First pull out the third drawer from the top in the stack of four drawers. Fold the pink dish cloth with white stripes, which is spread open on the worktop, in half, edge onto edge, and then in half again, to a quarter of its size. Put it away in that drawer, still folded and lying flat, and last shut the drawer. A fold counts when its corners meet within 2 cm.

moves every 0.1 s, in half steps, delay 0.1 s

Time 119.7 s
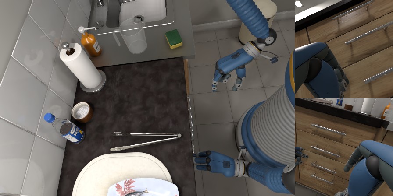C560 R553767398484593466402483498051t526522698i526627700m510571619r481564607e547630466 L500811317413546518547588500000t537430629i532423698m511430620r482436607e588710272

hold
hold
hold
hold
hold
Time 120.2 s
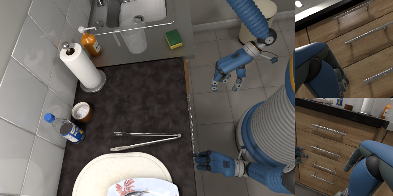C560 R553767398484593466402483498051t526522698i526627700m510571619r481564607e547630466 L500811317413546518547588500000t537430629i532423698m511430620r482436607e588710272

hold
hold
hold
hold
L528488496
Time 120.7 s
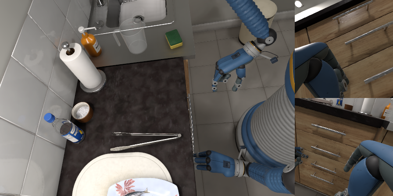C560 R553767398484593466402483498051t526522698i526627700m510571619r481564607e547630466 L500811317413546518547588500000t537430629i532423698m511430620r482436607e588710272

L557478492
L583470488
L591466487e503486451
L597466486
L599466486
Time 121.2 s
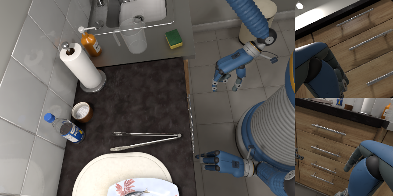C560 R553767398484593466402483498051t526522698i526627700m510571619r481564607e547630466 L515806315414547517548588499000t537430629i532423698m511430620r482436607e587706262

L597464486e516496459
L593466489e531500451
L579472489e541506448
L561478491e542508454
L536486495e530508471
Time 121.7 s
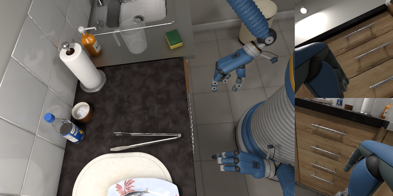C560 R553767398484593466402483498051t526522698i526627700m510571619r481564607e547630466 L535799312414548517548588499000t537430629i532423698m511430620r482436607e593705251

hold
hold
L500496502
hold
hold
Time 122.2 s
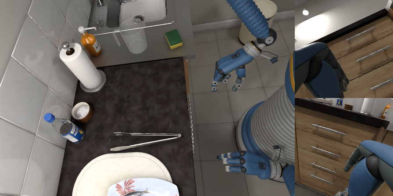C560 R553767398484593466402483498051t526522698i526627700m510571619r481564607e547630466 L538798311413546518547588500000t537430629i532423698m511430620r482436607e595706249

hold
hold
hold
hold
hold
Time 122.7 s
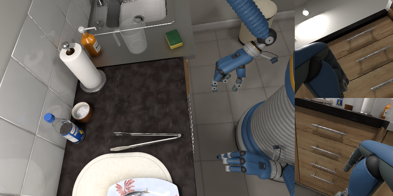C560 R553767398484593466402483498051t526522698i526627700m510571619r481564607e547630466 L538798311413546518547588500000t537430629i532423698m511430620r482436607e595706249

hold
hold
hold
hold
hold
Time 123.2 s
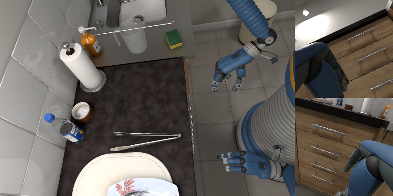C560 R553767398484593466402483498051t526522698i526627700m510571619r481564607e547630466 L538798311413546518547588500000t537430629i532423698m511430620r482436607e595706249

hold
hold
hold
hold
hold
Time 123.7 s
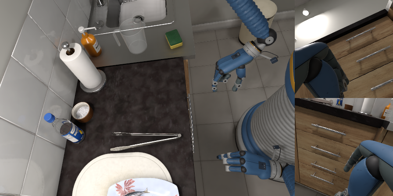C560 R553767398484593466402483498051t526522698i526627700m510571619r481564607e547630466 L538798311413546518547588500000t537430629i532423698m511430620r482436607e595706249

hold
hold
hold
hold
hold
